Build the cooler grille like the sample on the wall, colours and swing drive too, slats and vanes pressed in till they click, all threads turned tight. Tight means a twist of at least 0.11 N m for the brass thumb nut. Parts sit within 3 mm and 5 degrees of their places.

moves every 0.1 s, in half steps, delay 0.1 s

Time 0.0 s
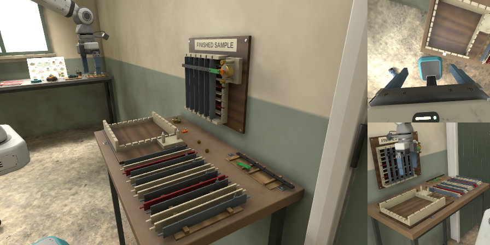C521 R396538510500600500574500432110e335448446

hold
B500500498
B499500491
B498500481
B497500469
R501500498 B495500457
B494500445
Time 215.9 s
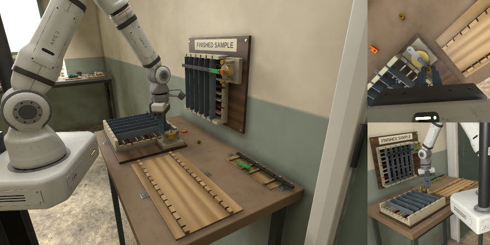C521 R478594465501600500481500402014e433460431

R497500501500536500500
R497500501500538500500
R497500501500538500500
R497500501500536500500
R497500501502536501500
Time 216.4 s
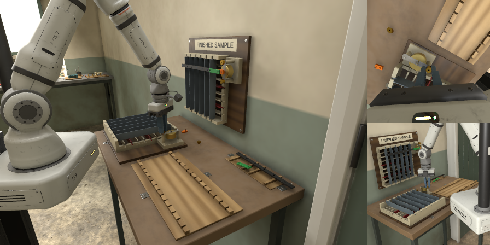C521 R478594465501600500449500414014e433460431

R497500501502536501500
R497500501500538500500
R497500501500538500500
R500500500500498500500
hold
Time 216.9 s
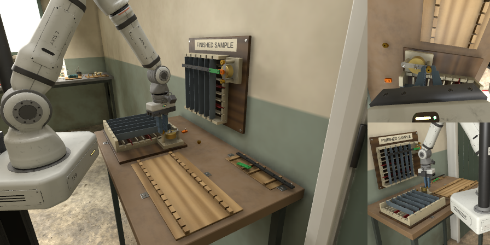C521 R478594465501600500425501434014e433460431

hold
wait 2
R500500500500506500500
R500500500500512500500
R500500500500516500500
R500500500500516500500
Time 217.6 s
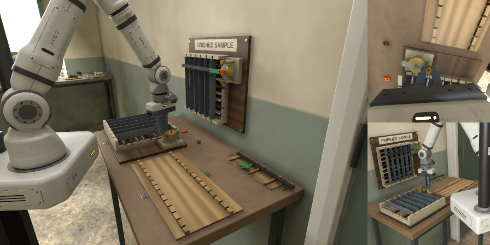C521 R478594465501600500428501431014e433460431

hold
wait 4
R500502500
hold
hold
R500502500500508500500
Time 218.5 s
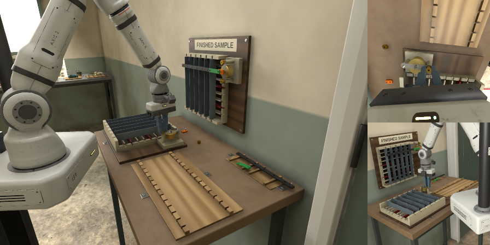C521 R478594465501600500423501436014e433460431

R500502500500514500500
R500502500500516500500
R500502500500514500500
R500502500500510500500
hold
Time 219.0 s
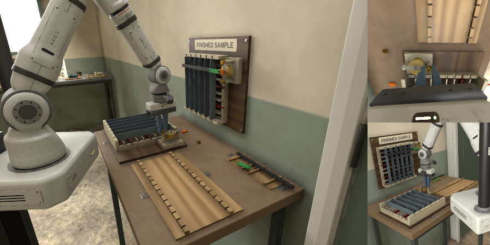C521 R478594465501600500417501444014e433460431

hold
R500502500500502500516
hold
hold
hold
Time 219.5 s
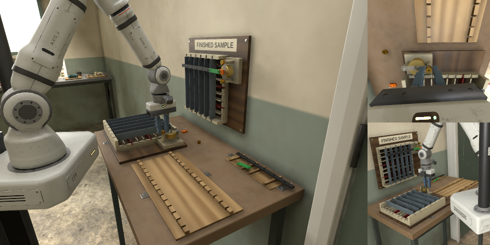C521 R478595465501600500416501446028e433460431

R500496500
R500486500
R502476501500498500500
R510478503501488498500
R520488505499476497500
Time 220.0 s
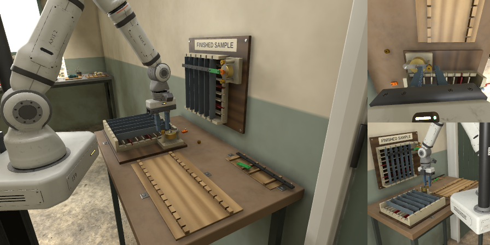C521 R478591465501600500417501444030e431459430

R528498507499468497500
R532500509499464497500
R532500509499462495500
R532500509499462495500
R532500509499462495500
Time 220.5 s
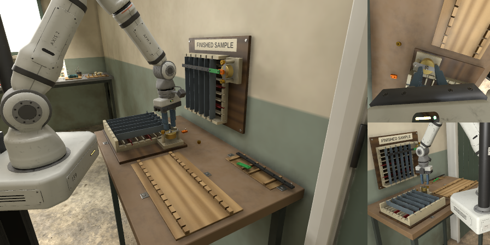C521 R486590467504600500438503421030e434461431

R534500509500462496500
R532500509499462497500
R532500509498464496500
R532500509499464495500
R532500509500462496500
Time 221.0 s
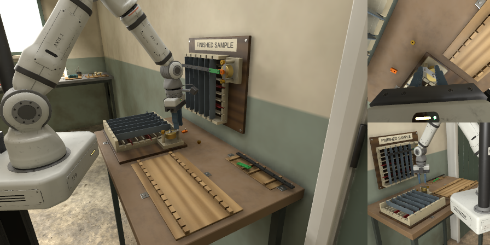C521 R495591470508600501469503405030e437463432

R532500509500462496500
R532500509499464495500
R532500509499464495500
R532500509498462496500
R530502508499462497500
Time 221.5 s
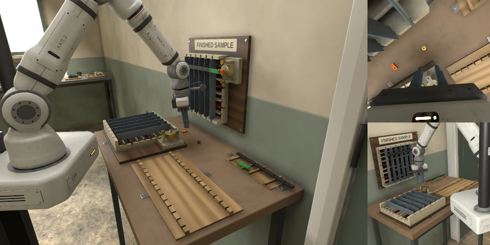C521 R503591472512599503504503400030e441466433

R527504509500462496500
R524506507499464495500
R521508508499464495500
R523514509499466497500
R524522507499470497500
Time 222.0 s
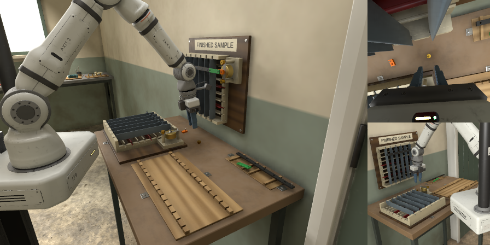C521 R510593474514599507538501407030e445469434

R520542505499482497500
R516552505
R510544503
R503528502500500500500
R498514499
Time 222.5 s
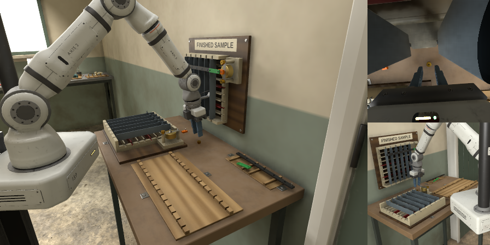C521 R515603476514599508548500412030e452476437

R498508499
hold
hold
hold
R500508500
R502518501
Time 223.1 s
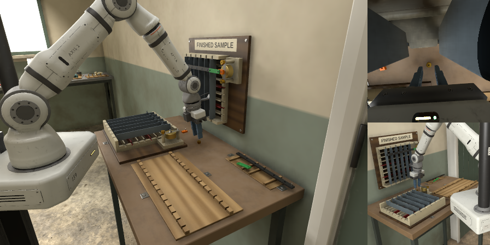C521 R515605475514599508548500412030e453477438

R503528502
R503530502
R503524502
R503514502
R502508501
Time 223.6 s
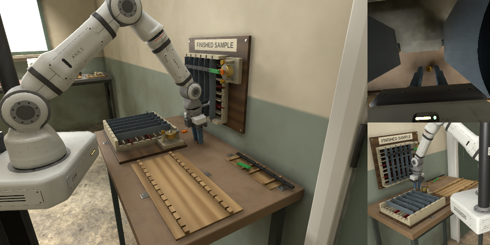C521 R515611476514599508548500412030e456481440

R500504500
hold
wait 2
R500500500500500500470
hold
hold
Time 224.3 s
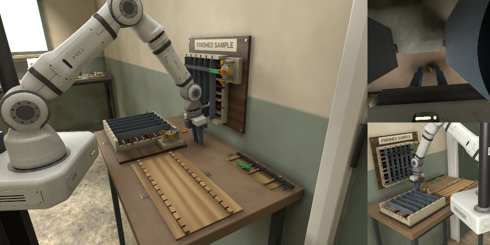C521 R515612476514599508548500412030e457482440

hold
hold
hold
R500492500
R500478500
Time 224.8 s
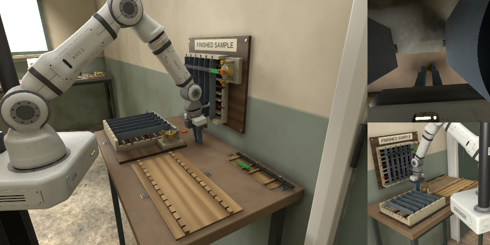C521 R516612476514599508548500412014e457482440

R498456499
R498430499
R492410498
R477402496
R448420493
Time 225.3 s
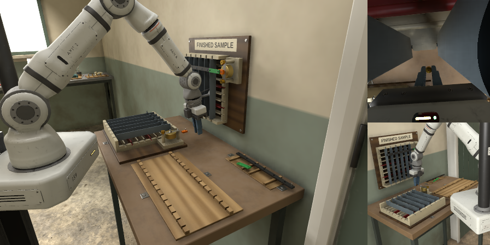C521 R515598476514599508548500412014e450474436

R418454489
R409484489
R423502489
R448512493
R474518496
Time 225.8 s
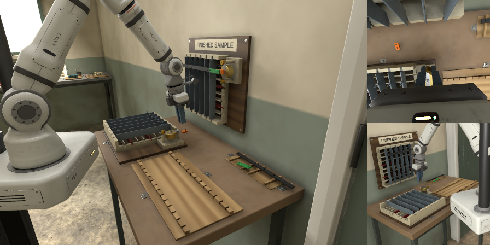C521 R496587473514599508548500412014e435461431

R491514499
R497510501
R500504500
hold
hold
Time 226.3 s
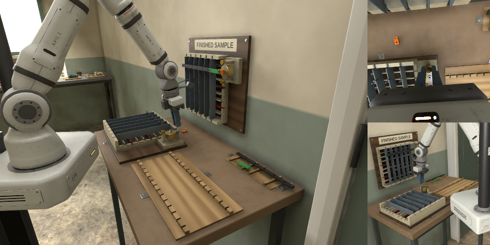C521 R493590473514599508548500412014e435462432

hold
R500504500
R500508500
R498512499
R498512499
R500512500
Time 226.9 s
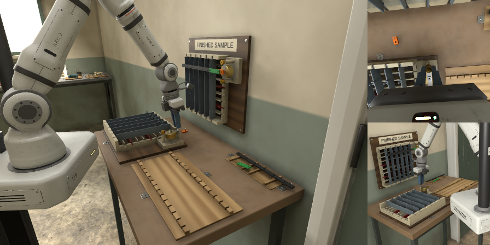C521 R493592473514599508548500412014e436463433

R500510500
R500508500
R500506500
R500504500
hold
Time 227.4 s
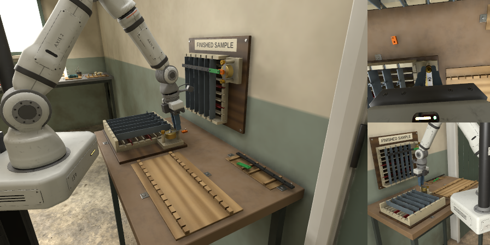C521 R493594473514599508548500412014e437463433

hold
R500500500
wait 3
R500500500500500500510
R500500500500500500509
hold
hold
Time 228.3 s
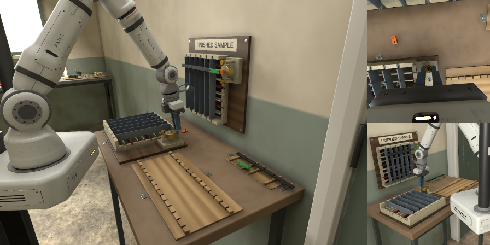C521 R493594473514599508548500412019e437463433

R500500500499500502500
R500502500495500509500
R498504499491500516500
R500502500489500519500
R500500500491488516500
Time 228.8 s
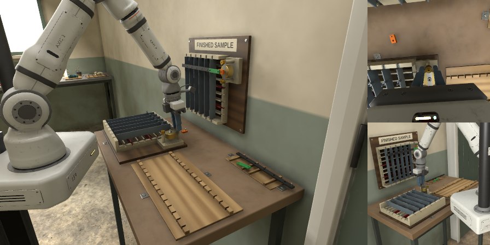C521 R493595473508600504548500412023e439465435

R500500500495458509500
R500498500499430502500
R500498500500412500500
R500500500500404500500
R500500500500400500500
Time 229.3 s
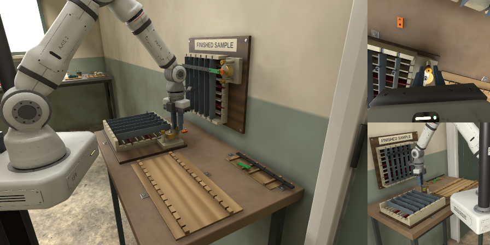C521 R493595473500600500582500442023e441467436

R500500500500398500500
R500500500500398500500
R500500500500398500500
R500500500500398500500
R498498499501398498500
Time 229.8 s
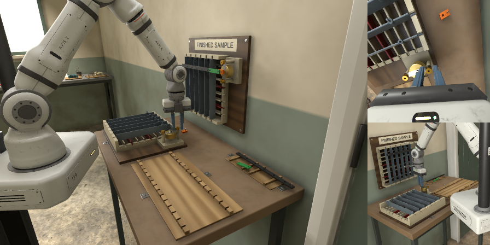C521 R493595473500600500595500532023e441467436

R498498499501398498500
R500500500500398500500
R502500501500398500500
R500500500500398500500
R498498499500398500500
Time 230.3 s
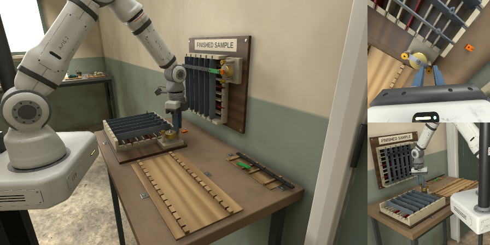C521 R493595473500600500530500595023e441467436

R500500500500408500500
R502500501500430500500
R500500500500456500500
R498500499500480500500
hold
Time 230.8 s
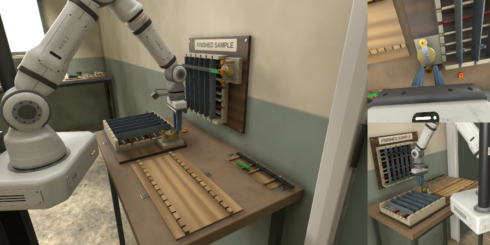C521 R493595473500600500458500591023e441467436

hold
R500498500500500500489
R500498500500506500500
R500500500500536500500
R500500500500570500500
R500500500500594500500
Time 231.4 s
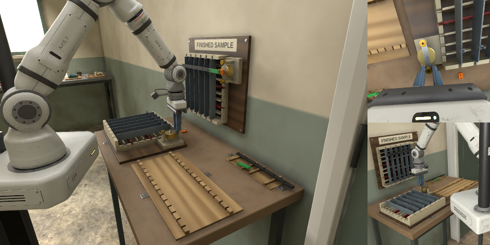C521 R493595473500600500467500594015e441467436

R500500500500606500500
R500500500500610500500
R500500500500612500500
R500500500500614500500
R501500498500614500500
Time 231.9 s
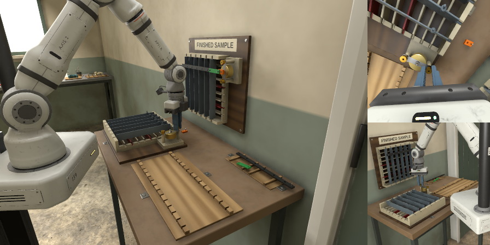C521 R493595473500600501558499581015e441467436

R501500498500612500500
R499500497500612500500
R498500499500612500500
R498500499499612502500
R498500499499614502500
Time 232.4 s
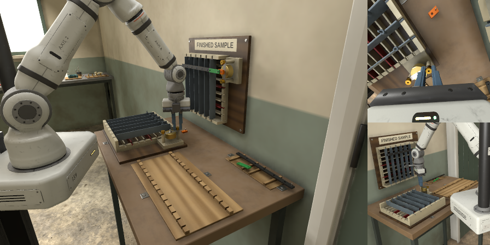C521 R493595473501600501600499491014e441467436

R498500499500614500500
R498500499500612500500
R498500499500612500500
R498500499501612503500
R498500499502612501500
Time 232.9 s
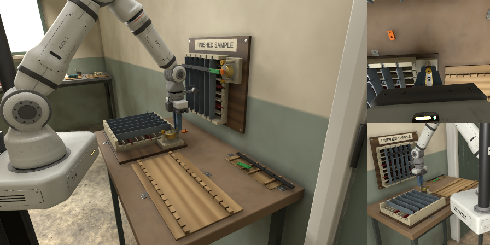C521 R493595473501600500532500405014e441467436

R498500499500614500500
R498500499500614500500
R498500499499612502500
R497498501502612501500
R497498501500614500500
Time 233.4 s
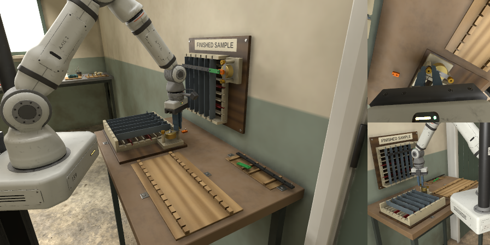C521 R493595473500600500443500418015e441467436

R497498501500614500500
R497498501500612500500
R497498501502612501500
R499498502502612501500
R499498502500608500500
